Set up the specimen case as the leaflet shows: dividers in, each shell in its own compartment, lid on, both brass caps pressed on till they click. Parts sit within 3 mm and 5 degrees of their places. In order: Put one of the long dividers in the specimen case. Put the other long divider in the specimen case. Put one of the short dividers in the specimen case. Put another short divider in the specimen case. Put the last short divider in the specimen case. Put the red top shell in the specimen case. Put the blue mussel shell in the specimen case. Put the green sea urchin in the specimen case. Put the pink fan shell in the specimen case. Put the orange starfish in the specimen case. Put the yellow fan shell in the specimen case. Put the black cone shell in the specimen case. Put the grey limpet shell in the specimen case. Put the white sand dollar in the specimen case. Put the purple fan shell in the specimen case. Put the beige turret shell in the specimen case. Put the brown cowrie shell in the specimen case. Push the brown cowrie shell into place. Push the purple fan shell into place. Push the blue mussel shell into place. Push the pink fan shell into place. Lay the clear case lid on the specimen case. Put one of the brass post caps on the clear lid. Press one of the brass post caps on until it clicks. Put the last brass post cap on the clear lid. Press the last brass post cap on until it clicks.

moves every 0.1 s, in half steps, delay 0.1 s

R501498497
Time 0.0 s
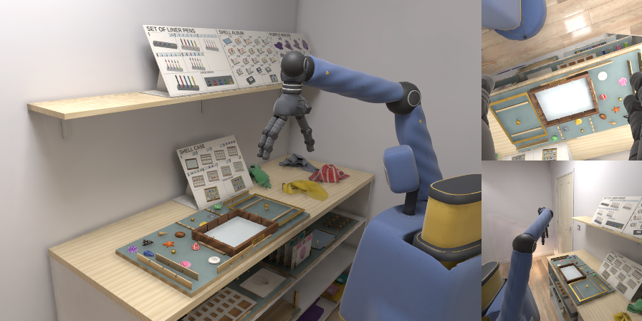C518 R540583547500600500413500451152t500408677i515590678m485590678e647548600

B499503504
R502498499 B496512514
B491524527
B487535540
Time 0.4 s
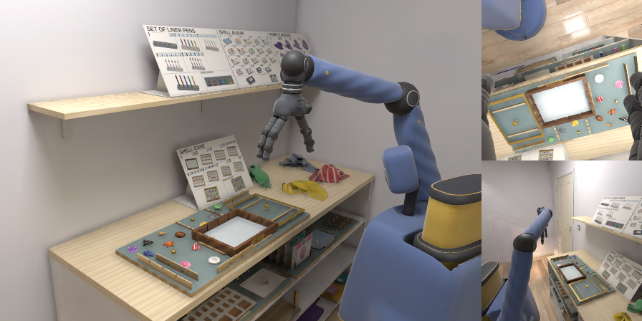C518 R539583542500600499414499449152t500408677i515590678m485590678e644548598

B483544551
B480551560
B477557566
B476560569
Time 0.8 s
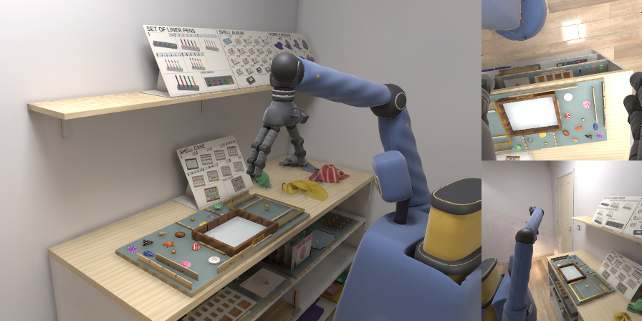C518 R528583505500600500423500436152t500408677i515590678m485590678e626548580

B476560570
B477556566
B479552560
B483544551
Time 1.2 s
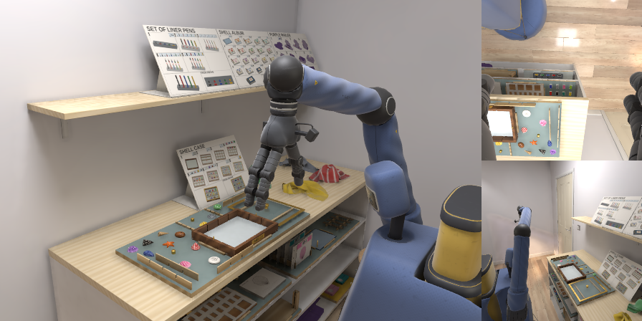C518 R525583457500600500438500422152t500408677i515590678m485590678e606548551

B487534539
B492523526
B496512513
hold
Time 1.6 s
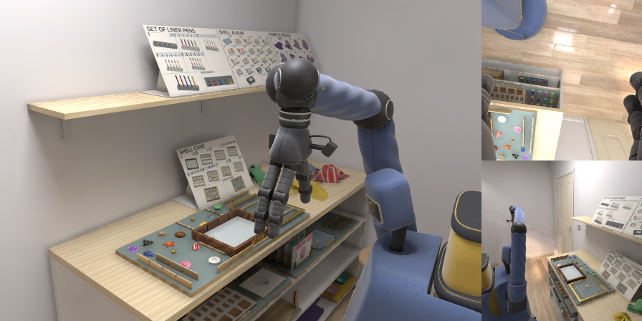C518 R527583433500600500446500416152t500408677i515590678m485590678e597548532

hold
hold
hold
hold
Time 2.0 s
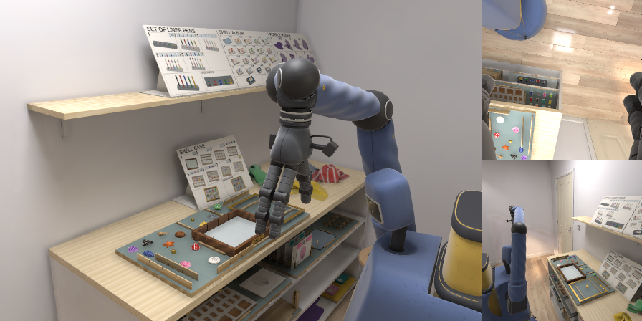C518 R527583433500600500447500415152t500408677i515590678m485590678e596548530

hold
hold
R502496500
R502490498e498492500
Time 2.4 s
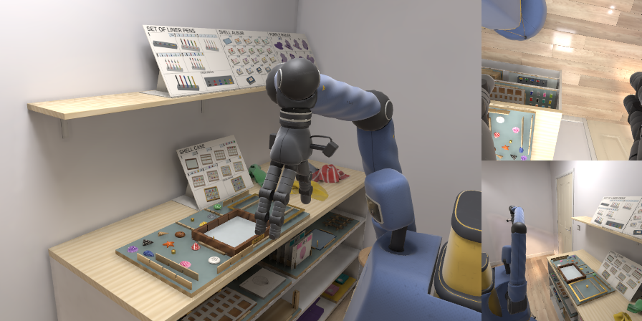C518 R527583433500600500447500415152t500408677i515590678m485590678e596548530

R502484498e500484500
R502478498e500476500
R504472501e500472500
R502464500e500466500
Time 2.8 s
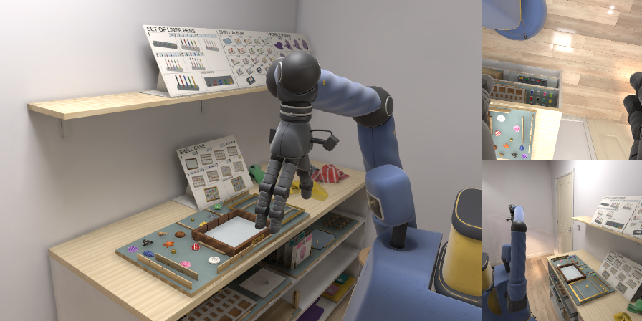C518 R527579433500600500447500415152t500408677i515590678m485590678e596545530

R502458498e498462500
R502454498e496460501
R502448498e494460501
R502448498e494460501
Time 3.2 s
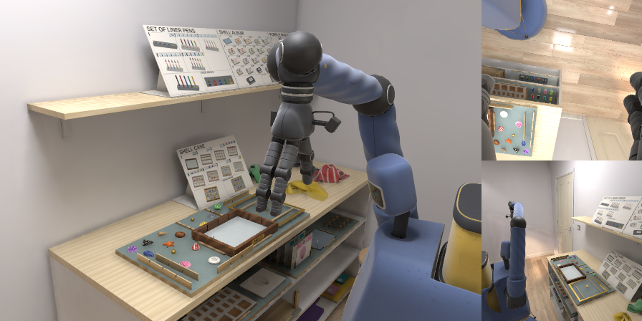C518 R527570433500600500447500416152t500408677i515590678m485590678e596537531

R504452501e498458502
R504458501e500458502
R504458499e500460500
R502458498e498460500
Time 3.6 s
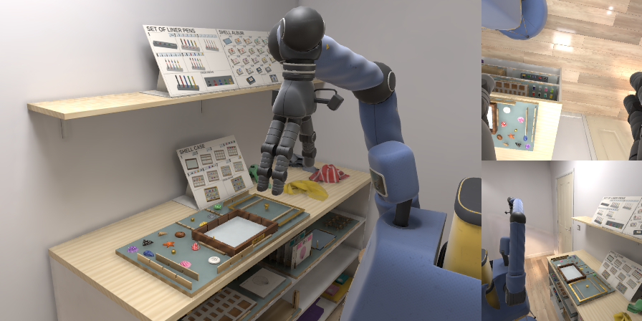C518 R527560433500600500447500415152t500408677i515590678m485590678e595528531

R502456498e498458500
R502456500e500458500
R502458500e500458500
R504456499e498458500
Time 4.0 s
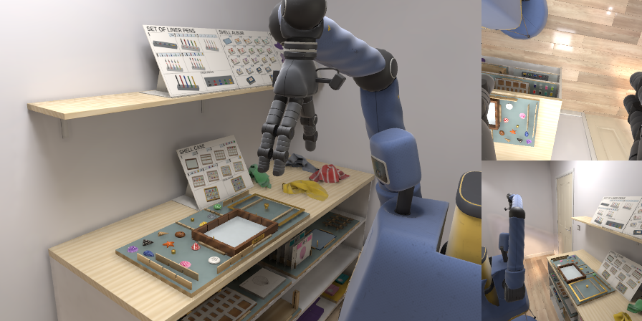C518 R527551433500600500447500415152t500408677i515590678m485590678e595519531

R504458499e500458500
R502460498e500458500
R502456500e498458500
R502456500e500458502
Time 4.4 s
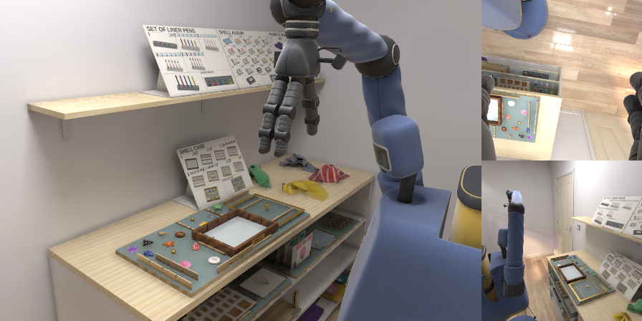C518 R527542433500600500447500415152t500408677i515590678m485590678e595510531

R502456498e500458500
R504456499e498458500
R504456499e500458500
R502458500e500458500
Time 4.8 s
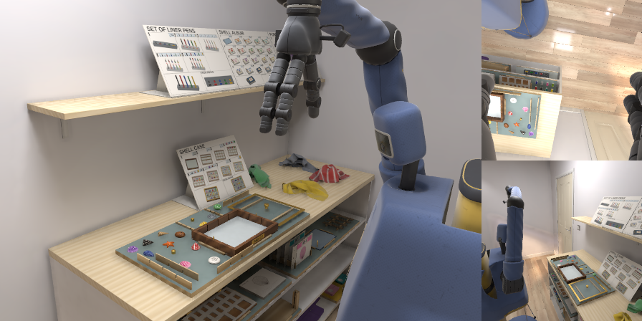C518 R527533433500600500447500415152t500408677i515590678m485590678e595501531

R502454500e498458502
R502454498e498458502
R504458499e500458500
R504458499e500458500
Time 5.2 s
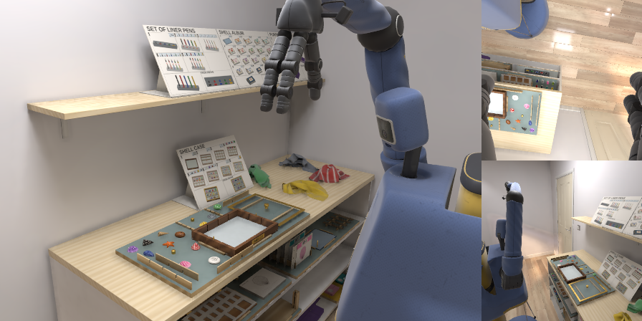C518 R527524433500600500447500415152t500408677i515590678m485590678e595492531

R504456499e500458500
R502454498e498458500
R502454500e498458502
R502458500e500458502
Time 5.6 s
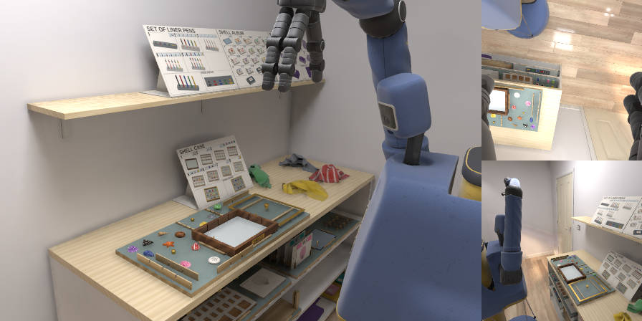C518 R527514433500600500447500415152t500408677i515590678m485590678e595483531

R504460499e500458500
R504458499e500458500
R502454498e498460500
R502456498e498460502
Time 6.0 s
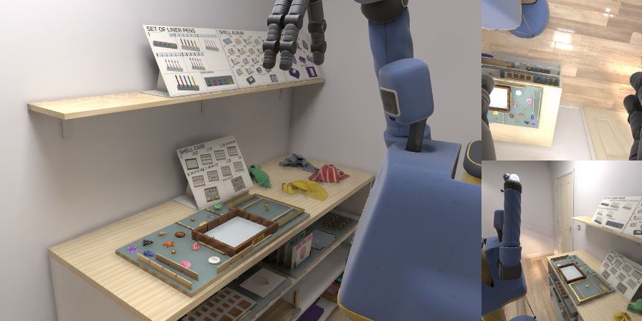C518 R527506433500600500447500415152t500408677i515590678m485590678e595474531

R502458498e498460502
R504458501e500458502
R504456501e500458502
R504456499e500458500
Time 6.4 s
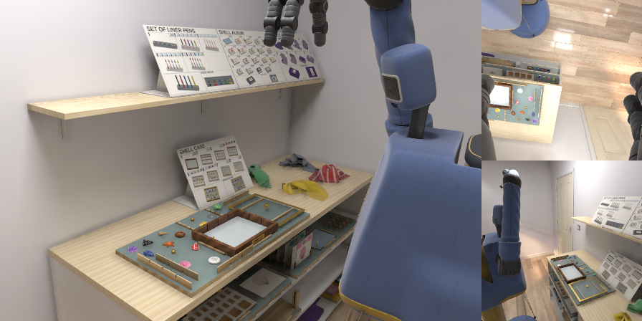C518 R527497433500600500447500415152t500408677i515590678m485590678e595465531

R502458498e500460500
R502460498e498460500
R504462499e500458500
R504468499e504456499
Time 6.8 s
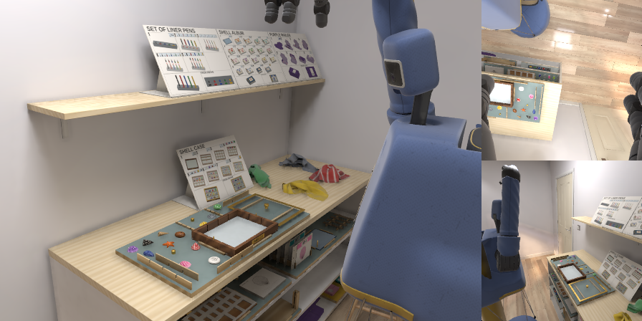C518 R527488433500600500447500415152t500408677i515590678m485590678e595456531

R504474499e504464499
R502480498e502478500
R502486500e498492502
Re498498502
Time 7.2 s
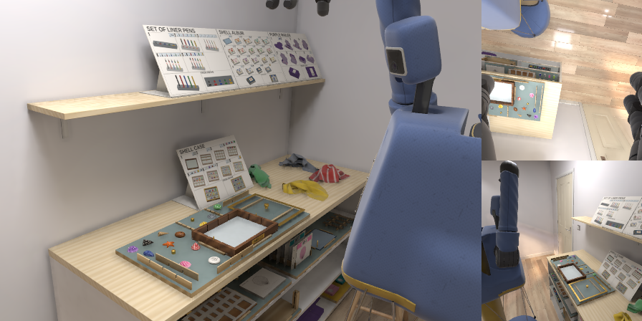C518 R527483433500600500447500415152t500408677i515590678m485590678e596448530

hold
hold
hold
E491505
E468518
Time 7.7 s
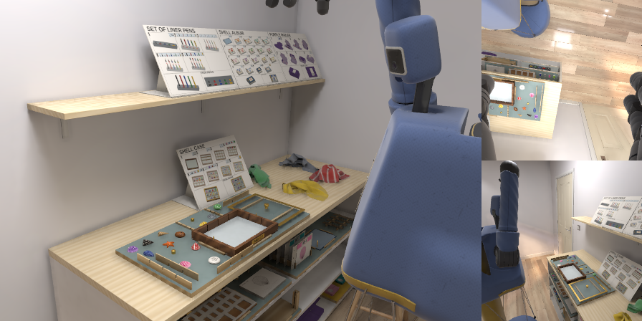C518 R527483433500600500447500415152t500408677i515590678m485590678e596448530

E435536
E401554
E375567
E363574
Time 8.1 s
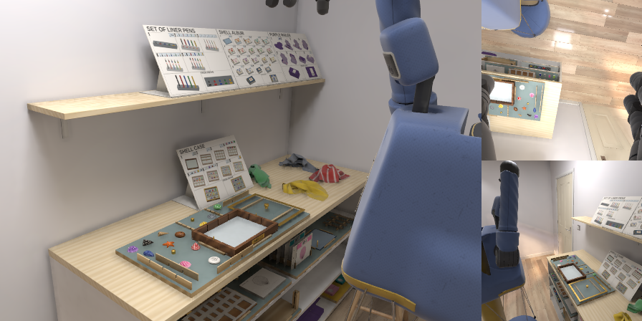C518 R527483433500600500447500415152t500408677i515590678m485590678e596448530

E365573
E382564
E411548
E447529
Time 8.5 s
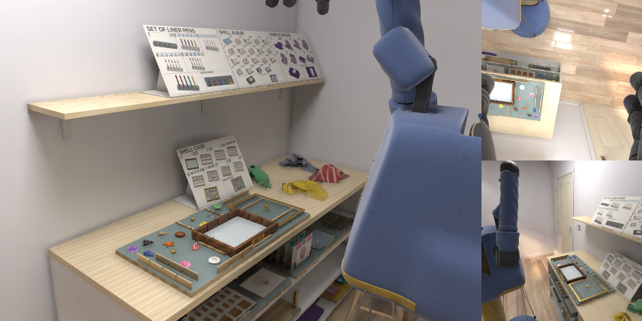C518 R527483433500600500447500415152t500408677i515590678m485590678e596448530

hold
hold
hold
hold
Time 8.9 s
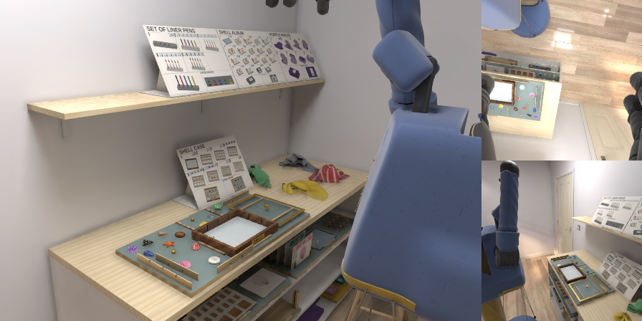C518 R527483433500600500447500415152t500408677i515590678m485590678e596448530

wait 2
R493498510497510497500t500505500i500495500m500495500
R482496519494518494500t500512500i500488500m500488500
R475496526491522492500
R472498529490526490500t500510499i500490499m500490499
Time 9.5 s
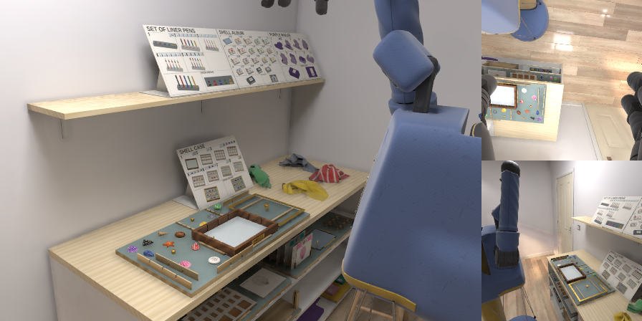C518 R525483435502600498441499419148t500414677i515584679m485584679e594448533

R471498530491528489500t500508499i500489499m500489499
R471498530491528489500t500507500i500489500m500489500
R467502532491530489500t500506500i500488500m500488500
R462504536491534489500t500506500i500487500m500487500
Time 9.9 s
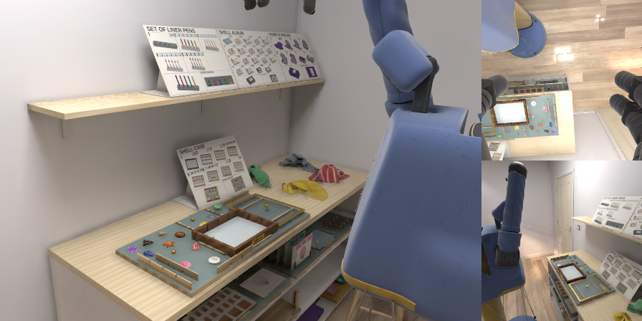C518 R518483442509599490426500433122t500426676i515570678m485570678e588450542

R457506539491536486500t500507500i500488500m500488500
R453508540490536485500t500508500i500488500m500488500
R448514542491538483500t500509500i500488500m500488500
R447518543491540483500t500509500i500488500m500488500
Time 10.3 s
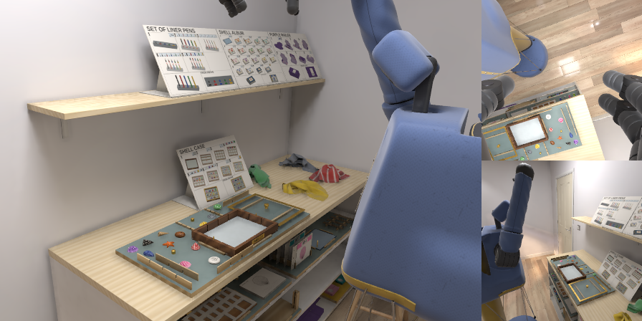C518 R509485450516597480411505454100t500434677i515556678m485556678e582452552

R446524542491542483500t500509500i500488500m500488500
R441528544493544482500t500510500i500488500m500488500
R439534544493544479500t500509500i500488500m500488500
R433540544493546479500t500511500i500488500m500488500
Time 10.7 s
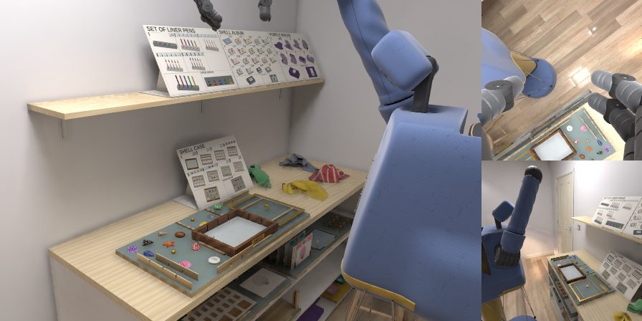C518 R496490459522592468403517483075t500445677i515542678m485542678e575456563

R429550545493548479500t500512500i500488500m500488500
R430558544495548479500t500512500i500488500m500488500
R429566542497548477500t500512500i500488500m500488500
R427572541497548477500t500512500i500490500m500490500
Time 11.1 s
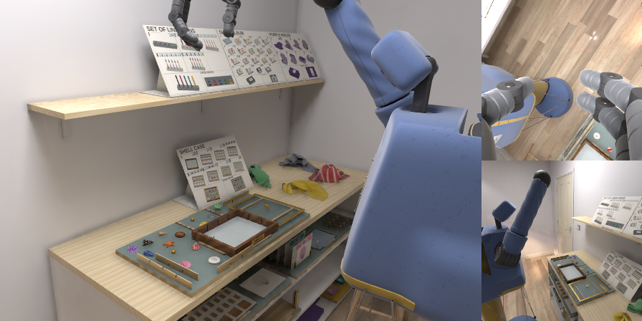C518 R480501469524586456407534516047t500458677i515528678m485528678e567462574

R424584541500550477500t500512500i500495500m500495500
R426592540502550477500t500512500i500496500m500496500
R429600537502550477500t500512500i500498500m500498500
R430608535504550479500t500504499i500495499m500495499
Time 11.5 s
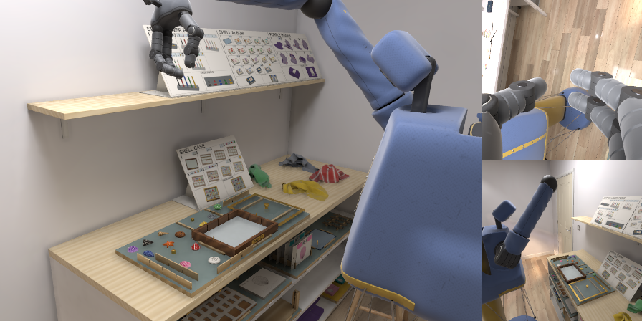C518 R464519478522582447427550547024t500473677i515519678m485519678e559470582

R433618535507548479500t500503500i500499500m500499500e462540522
R437626534508548480500t500504499i500497499m500497499
R443634534512548481500t500510497i500494498m500494498
R448638534515548481500t500501500i500501500m500501500
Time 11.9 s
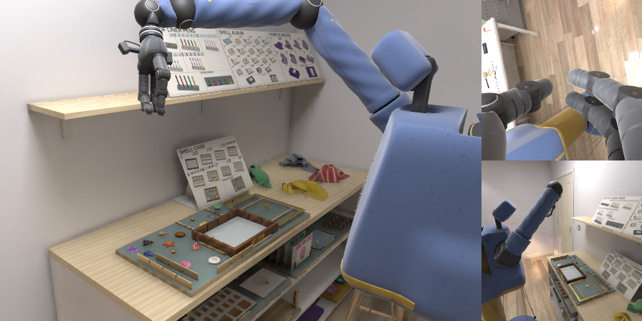C518 R449544487516580442458558569014t500479676i515516678m485516678e551478587

R455642532517546483500t500499501i500503501m500503501
R461642532517544486500
R468644533520542485500
R477644533521540487500
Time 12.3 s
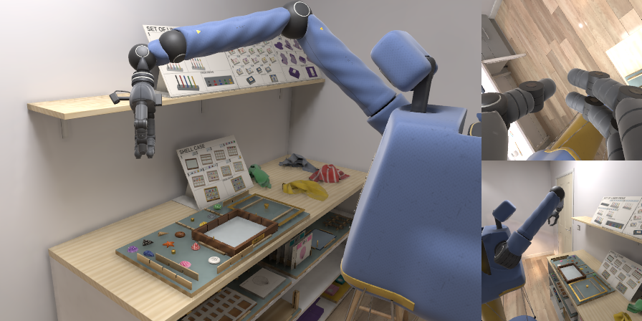C518 R438575495509584447493554584013t500481676i515516678m485516678e544486587

R484642534522538488500
R492638534524534490500
R499632533525532491500e466536472
R503626534525530494500e460552489
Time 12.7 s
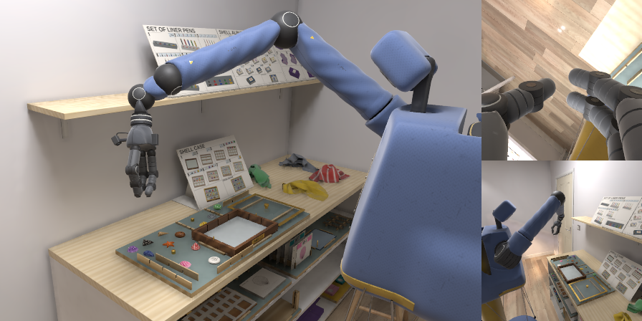C518 R434607503506590458522540589013t500481677i515517678m485517678e536494583

R509620534527526495500e456564499
R512612534527524495500e458564498
R516604532525522497500e460562495
R519596529525520497500e463564495
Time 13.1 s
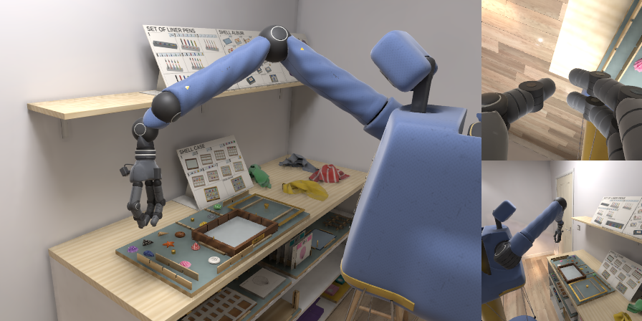C518 R435634511504596473542523588014t500481677i515517678m485517678e528506583

R522586529525516497500e466562492
R522578526524514498500e466564495
R523570525523512500500e472558495
R523564525523512500500e473558493
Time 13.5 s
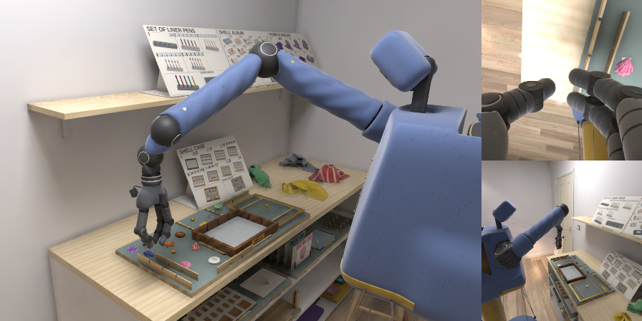C518 R439654519504599489554507584014t500481677i515517678m485517678e521519584

R522554521520510500500e476554493
R519548518517506500500e477556498
R513542510513504501500e483548497
R506536500
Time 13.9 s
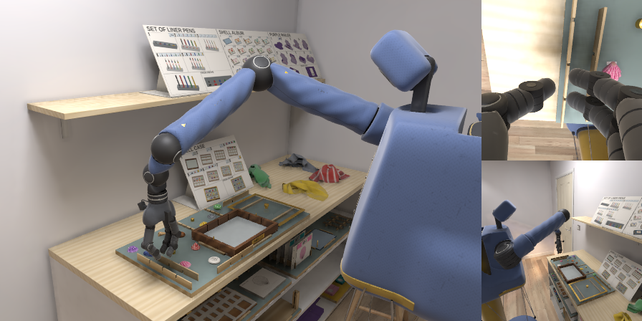C518 R443666525504600502561496579014t500481677i515517678m485517678e516530585

R501526496
R503520497
R501514499
R500510500
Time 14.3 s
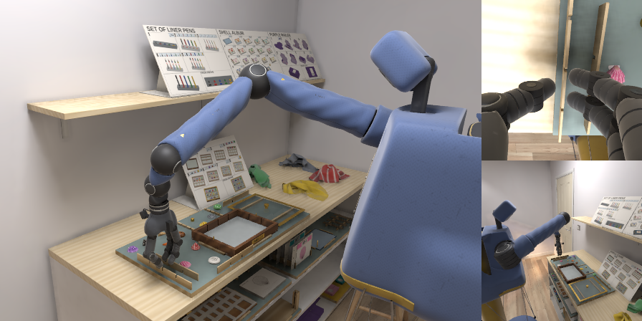C518 R444673525504600505561494579014t500481677i515517678m485517678e514535584

hold
hold
hold
hold
hold
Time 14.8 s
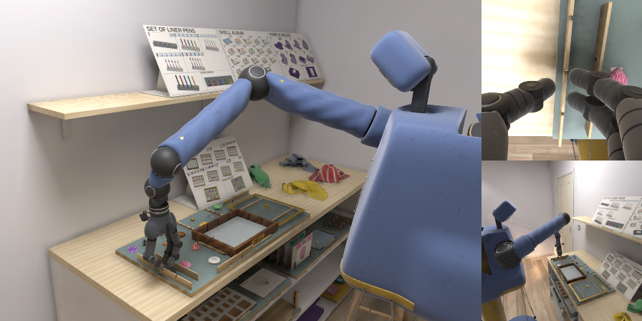C518 R443675525504600505561494579014t500481677i515517678m485517678e514536584

R503496497
R504496496
R503496497
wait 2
R504504504
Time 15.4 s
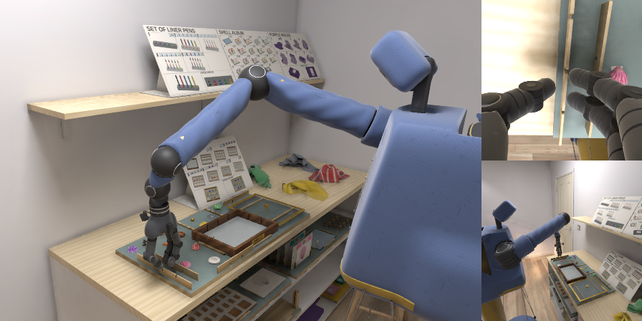C518 R444675525504600505561494579014t500481677i515517678m485517678e514536584

R506510511500502500500
R504520510
R503526503e492540514
R503524497e492542514
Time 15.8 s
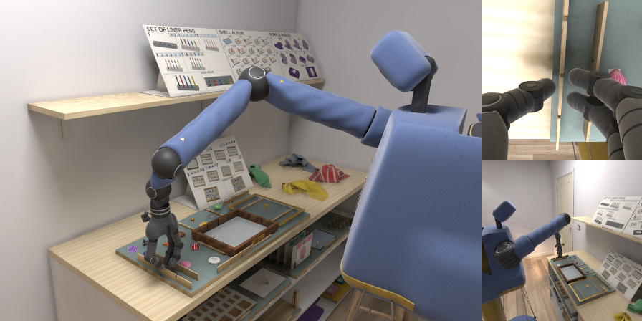C518 R444677527504600505562494578014t500481677i515517678m485517678e514538585

R501516499e495532511
Re497518506
R501500499500500500500
R503498500
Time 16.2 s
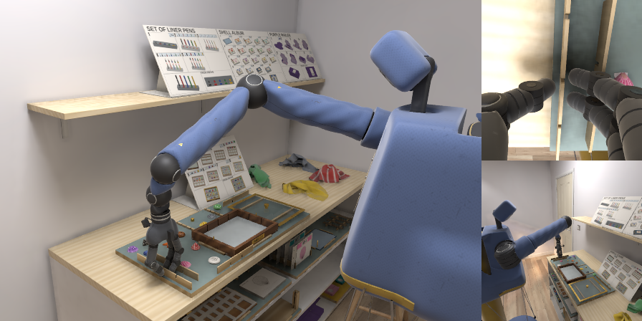C518 R444681526504600505562494578014t500481677i515517678m485517678e513544588

hold
Rt500504500i500496500m500496500
Rt500505500i500495500m500495500
Rt500505500i500495500m500495500
Rt500505500i500495500m500495500
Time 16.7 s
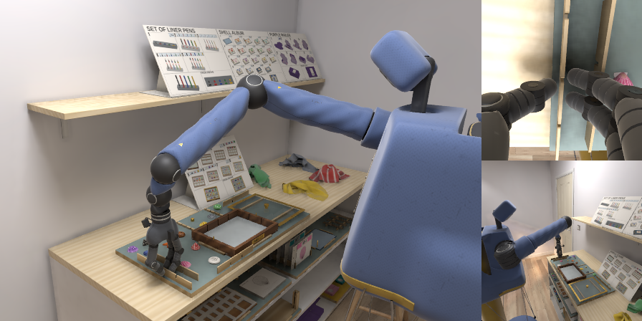C518 R444681527504600505562494578008t500484677i515515678m485515678e513544588

Rt500505500i500495500m500495500
Rt500505500i500495500m500495500
Rt500503499i500498499m500498499
Rt500507496i500494497m500494497
